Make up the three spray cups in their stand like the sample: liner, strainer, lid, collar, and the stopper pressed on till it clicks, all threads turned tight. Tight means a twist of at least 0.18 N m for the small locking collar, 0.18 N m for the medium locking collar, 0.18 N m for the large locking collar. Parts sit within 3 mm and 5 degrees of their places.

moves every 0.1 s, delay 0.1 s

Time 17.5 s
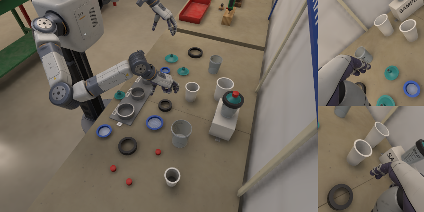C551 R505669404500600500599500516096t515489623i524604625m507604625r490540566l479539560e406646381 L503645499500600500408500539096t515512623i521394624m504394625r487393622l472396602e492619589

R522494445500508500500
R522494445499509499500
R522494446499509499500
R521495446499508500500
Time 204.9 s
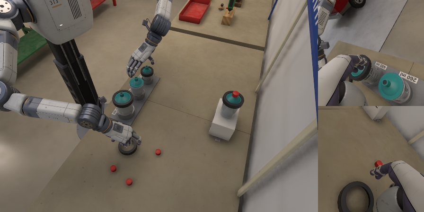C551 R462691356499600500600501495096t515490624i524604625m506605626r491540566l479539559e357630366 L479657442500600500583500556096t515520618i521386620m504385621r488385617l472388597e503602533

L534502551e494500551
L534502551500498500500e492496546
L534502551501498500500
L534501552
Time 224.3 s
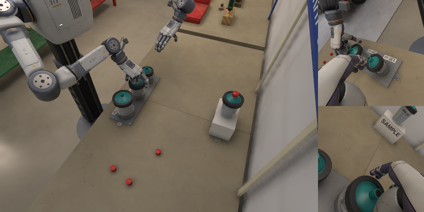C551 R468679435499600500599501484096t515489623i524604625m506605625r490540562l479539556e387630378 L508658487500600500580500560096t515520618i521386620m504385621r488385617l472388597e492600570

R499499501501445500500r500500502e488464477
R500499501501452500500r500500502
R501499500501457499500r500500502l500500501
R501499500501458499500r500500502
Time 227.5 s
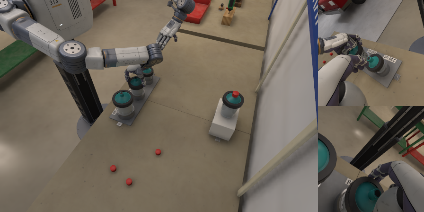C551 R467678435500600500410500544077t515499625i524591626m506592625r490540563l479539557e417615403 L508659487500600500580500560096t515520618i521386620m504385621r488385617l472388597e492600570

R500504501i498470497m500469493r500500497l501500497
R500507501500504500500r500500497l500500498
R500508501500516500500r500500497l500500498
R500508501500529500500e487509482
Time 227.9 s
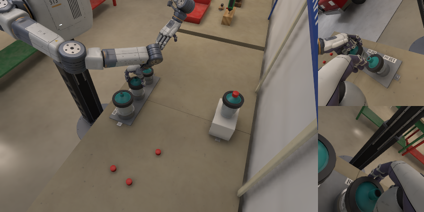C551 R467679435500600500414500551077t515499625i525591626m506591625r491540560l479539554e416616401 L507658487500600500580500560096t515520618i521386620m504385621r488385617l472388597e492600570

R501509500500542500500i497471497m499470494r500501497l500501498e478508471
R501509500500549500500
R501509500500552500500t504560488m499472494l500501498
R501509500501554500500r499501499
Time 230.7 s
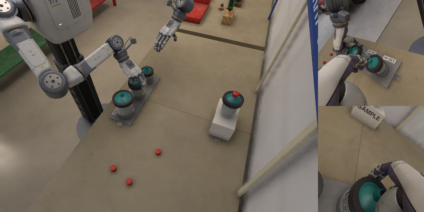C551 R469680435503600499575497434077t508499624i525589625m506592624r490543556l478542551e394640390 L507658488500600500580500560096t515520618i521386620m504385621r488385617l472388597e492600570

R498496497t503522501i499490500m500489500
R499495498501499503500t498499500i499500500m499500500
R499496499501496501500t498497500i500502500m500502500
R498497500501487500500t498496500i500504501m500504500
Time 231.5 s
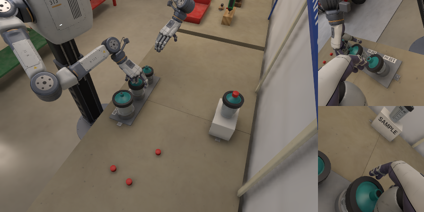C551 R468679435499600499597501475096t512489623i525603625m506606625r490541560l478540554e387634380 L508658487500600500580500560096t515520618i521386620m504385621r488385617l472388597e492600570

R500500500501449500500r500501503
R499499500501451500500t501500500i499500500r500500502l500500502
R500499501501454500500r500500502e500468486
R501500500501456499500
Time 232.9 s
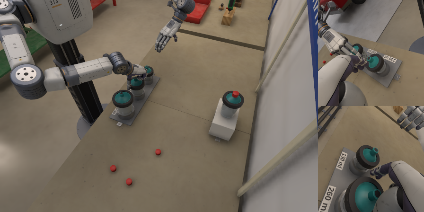C551 R468679435500600500561500579092t515494624i523601626m506602625r490540566l478539559e387618372 L508658487500600500580500560096t515520618i521386620m504385621r488385617l472388597e492600570

Ri500496500m500495500
Rt500504500i500497500m500495500
Rt500499500i500497500m500495500
Ri500496500m500495500
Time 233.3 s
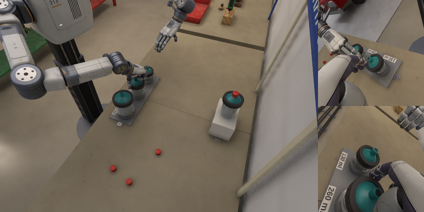C551 R468679435500600500561500579084t515497624i523597626m506596625r490540566l478539559e387618372 L508658487500600500580500560096t515520618i521386620m504385621r488385617l472388597e492600570

Rm500495500
Ri500497500m500495500
Ri500497500m500499500
Ri500497500m500501500
Ri500497500
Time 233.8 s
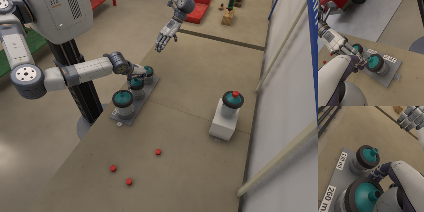C551 R468679435500600500561500579083t515495624i523592626m506594625r490540566l478539559e387618372 L508659487500600500580500560096t515520618i521386620m504385621r488385617l472388597e492600570

Rt500516502i500495501m500492500r500500499
Rt501539499i499484500m500481498r500500497l501500498
Rt503559491i498472498m499472494
R501502500t504560489i498470498m499471494r500500497l501500497
R502505500t504559488i498470497m499470493r500500497
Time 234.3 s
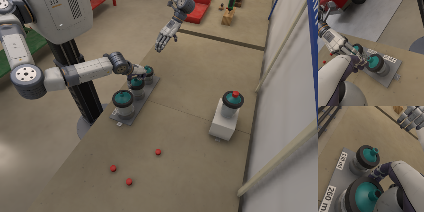C551 R468679435500600500561500579078t515499625i523591626m506592625r490540563l479539558e387618372 L508659487500600500580500560096t515520618i521386620m504385621r488385617l472388597e492600570

R502511500500504500500r500500497l501500498
R501522499500514500500r500500497l500500498
R501531499500523501500m500472494r500500497l500500498
R501531497500528502500
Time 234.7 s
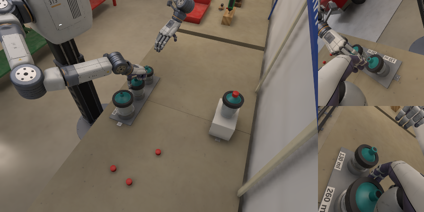C551 R468680436501600500569499572077t511497624i525589626m506590624r490540560l479540555e386619372 L507658487500600500580500560096t515520618i521386620m504385621r488385617l472388597e492600570

R501526498500530502500t509561489i497473498r500501498l500501498
R500522498500531502500
R500521498500528502500
R500521498500518503500t512560489r499501499l500501498
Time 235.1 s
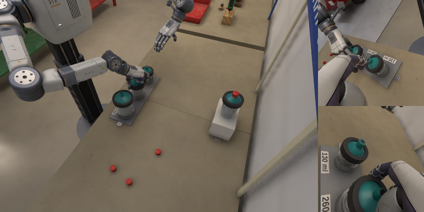C551 R469682436502600500591498541076t504498623i526588626m507590624r491541558l479540553e384624373 L507658487500600500580500560096t515520618i521386620m504385621r488385617l472388597e492600570

hold
hold
R501510498500501501500t514554493i496477498m498475496r500501499e500500500
R501501500t506525501i498490500m499489499
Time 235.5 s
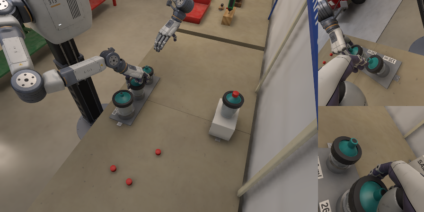C551 R469682436502600500595498532075t501499622i527588626m508590624r490541557l478541551e383625373 L507658488500600500580500560096t515520618i521386620m504385621r488385617l472388597e492600570

R501499500500501501500t499499500i500500501m500499500r500500501
R501499501t498497500i500502500m501502500r500499501
R500499501500500500500t498496500i500504500m500504500
R499498501t505492499i499515498m500515500r500500502l500500502
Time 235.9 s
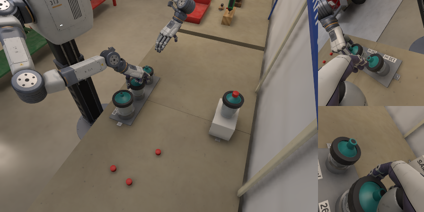C551 R469681436502600500595498532082t500494622i527590626m508592624r490541557l478541551e384624373 L508659487500600500580500560096t515520618i521386620m504385621r488385617l472388597e492600570

R500495500t512493500i498513499m499513501r500499504l500499503
R501491499t513495500m499508501l501498506
R501487499t508500502m499501501r500499506l500499504
R500485500t504502501i499500500l500500502
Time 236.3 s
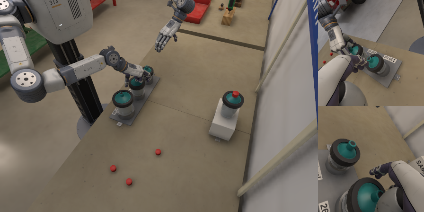C551 R469679436502600500595498532096t512487622i525604625m507605625r490540561l479540556e384622372 L508658487500600500580500560096t515520618i521386620m504385621r488385617l472388597e492600570

R499489501m500499500r500501503l500500502
Rr500500502
hold
Rr500500501l500500501
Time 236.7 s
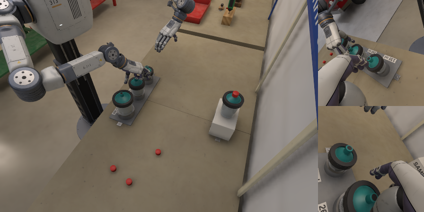C551 R469675436502600500595498532096t515489623i524604625m506604625r490540565l478540558e384621372 L508658487500600500580500560096t515520618i521386620m504385621r488385617l472388597e492600570

hold
Rl501500501
R500499500t500508501i500494500m500494500
R501494500500500501500t500514501i500488500m500488500
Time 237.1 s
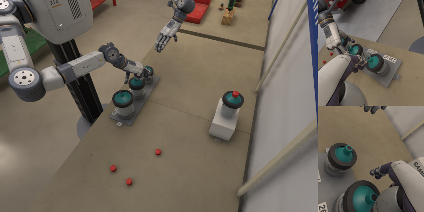C551 R469675436502600500595498532096t515490623i524602625m506603625r490540566l479540559e384621372 L508658487500600500580500560096t515520618i521386620m504385621r488385617l472388597e492600570

R501486499500500502500i500488500m500488500
R501475497i500488500m500488500
R499467492i500488500m500488500
R496467479t500503498i500495500m500490500
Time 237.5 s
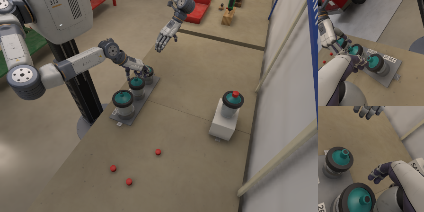C551 R469666435500600500595500532067t515504625i524585625m506586625r490540566l479540559e385616370 L508659487500600500580500560096t515520618i521386620m504385621r488385617l472388597e492600570

R492474467500501500500t500509500i500495500m500495500
R490485454t500506500i500496500m500497499e471484484
R489493446t501523498i499486499m500489498r500500498l500500499
R488499442t500503500i500498500m500498500r499500500l500499500
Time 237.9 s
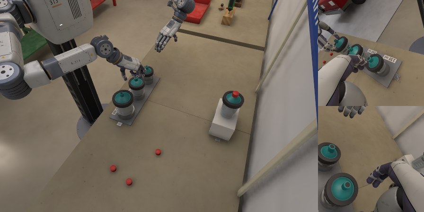C551 R466659418500600500595500531048t515515624i524577625m506578624r490540566l479540559e374609364 L508658487500600500580500560096t515520618i521386620m504385621r488385617l472388597e492600570

R488503442i500503500m500503501r500500501
R488508444r500500501l500500501
R489512444i500503500
R489517445500501501500
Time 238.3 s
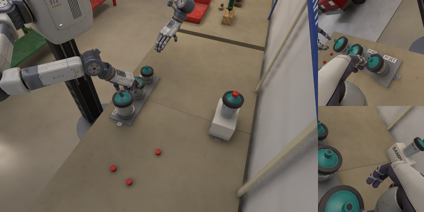C551 R461661396500600500595500531051t515514625i524580625m506581625r490540566l479539559e361610360 L508658487500600500580500560096t515520618i521386620m504385621r488385617l472388597e492600570

R489521446e481504498
R489523447e484505499
R489523447e486507500
R489523447e490509501
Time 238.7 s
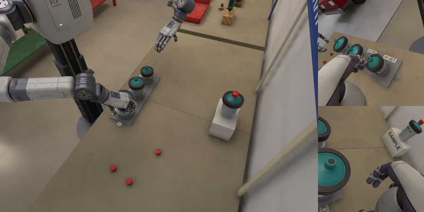C551 R457670374499600501595500530052t515514625i524580625m506581625r490540566l479539560e354612360 L508659487500600500580500560096t515520618i521386620m504385621r488385617l472388597e492600570

R489523447e493510502
R489523446499501499500e497510502
R489523447
R489523447
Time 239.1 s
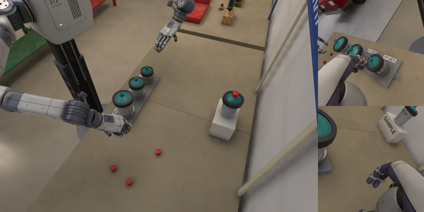C551 R453679353500600500596500529052t515514625i524580625m506581625r490540566l479539560e353616361 L508659487500600500580500560096t515520618i521386620m504385621r488385617l472388597e492600570

R489523449
R490523453
R492521459
R495517471
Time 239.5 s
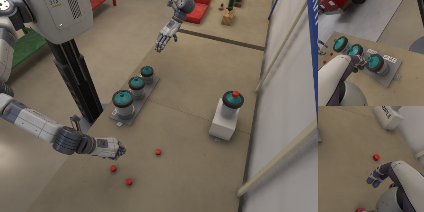C551 R449689332500600501596499530052t515514625i524580625m506581625r490540566l479539560e359621363 L508659487500600500580500560096t515520618i521386620m504385621r488385617l472388597e492600570

R497512483
R498506493
hold
R500500500
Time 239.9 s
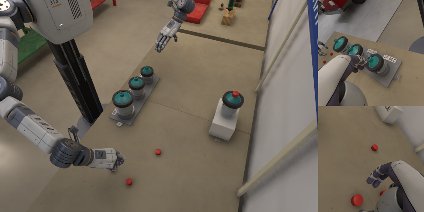C551 R449691329500600500596500530052t515514625i524580625m506581625r490540566l479539560e362623364 L508659487500600500580500560096t515520618i521386620m504385621r488385617l472388597e492600570

hold
hold
R500509500t500506500i500495500m500495500
R500517500
R500523501i500495500m500495500
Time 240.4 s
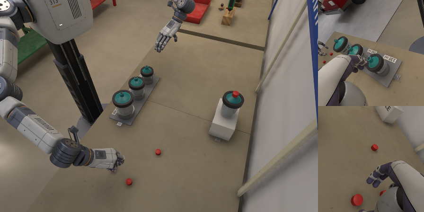C551 R449694329500600500596500530044t515518625i524576625m506577625r490540566l479539560e363625365 L508659487500600500580500560096t515520618i521386620m504385621r488385617l472388597e492600570

R501522500t500501500i500499500
R500519500t501512497i499494499m500494498r500500499l500500499
R500513500t500503500i500497500m500497500l501500500
R500507500t501514497i500493499m500493498r500500498l500500499
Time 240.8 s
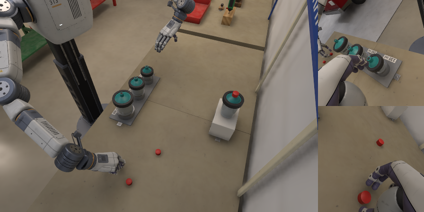C551 R449701329500600500596500529032t515525623i523572625m506572624r490540566l479539559e367628368 L508659487500600500580500560096t515520618i521386620m504385621r488385617l472388597e492600570

Rt500497501i501501501m500501501r500500501l500500501
Rt500495501m500501501r500500501
hold
hold
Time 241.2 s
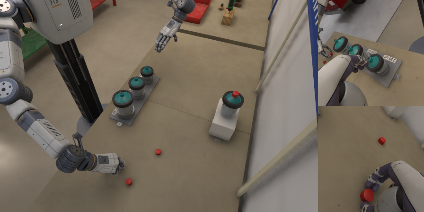C551 R449702329500600500596500530033t515524624i524572626m506571625r490540566l479539560e367629368 L508659487500600500580500560096t515520618i521386620m504385621r488385617l472388597e492600570

Rt500505500i500493500m500495500
hold
R501499500t500506500i500493500m500494500
Rt500505500i500493500m500495500
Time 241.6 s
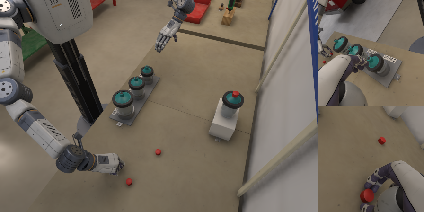C551 R449702329500600500596500529022t515528624i524564626m506566626r490540566l478539560e367629368 L508659487500600500580500560096t515520618i521386620m504385621r488385617l472388597e492600570

Rt500504500i500493500m500495500
Rt500499500i499498499m500494500
Rt500504499i499496499m500498499
Rt501513497i499493498m500496498r500500498l500500498
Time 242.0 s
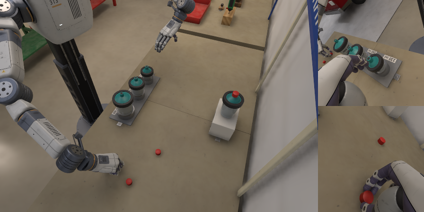C551 R449702329500600500596500529020t515527625i524561626m506562626r490540566l478539560e367628368 L508659487500600500580500560096t515520618i521386620m504385621r488385617l472388597e492600570

Rt502521494i499490497m500494497r500500497l501500497
Rt502516495i499492497m500495497r500500497
R499497501t502516495i498491497m499493497r500500497l501501497
R499491502m499492497r500500497e493493494
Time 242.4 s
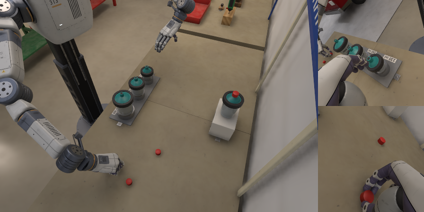C551 R449702330500600500596500530017t515530624i525561626m506563625r490540562l479540556e367628368 L508659487500600500580500560096t515520618i521386620m504385621r488385617l472388597e492600570

R500482507i498490497r500500497l500500498
R503472516t502516495i498490497r500500497l500500498
R506467529t502517495l500500498
R508467542r500501497l500501498
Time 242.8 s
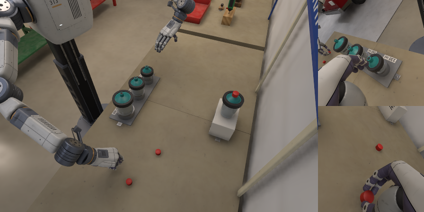C551 R450692335500600500596500529017t515530624i525560626m506562625r490540559l479540554e359623364 L508659487500600500580500560096t515520618i521386620m504385621r488385617l472388597e492600570

R510468550t503518495m500492497l500501498
R511469553t503520494i497489496m500491496l500501498e485482493
R511470553t503521493i497488496m500490496r500501499e492482494
R511470554l500501499e498482495
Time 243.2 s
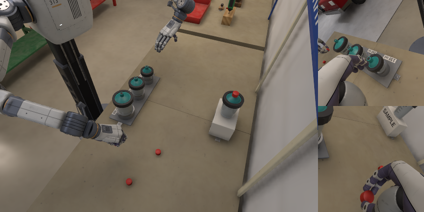C551 R454680356500600499596500529017t515530624i524561626m506562625r490541557l478541551e353616361 L508659487500600500580500560096t515520618i521386620m504385621r488385617l472388597e492600570

R511470554r499501499
R511470554r499501499
R511471554
R512471553
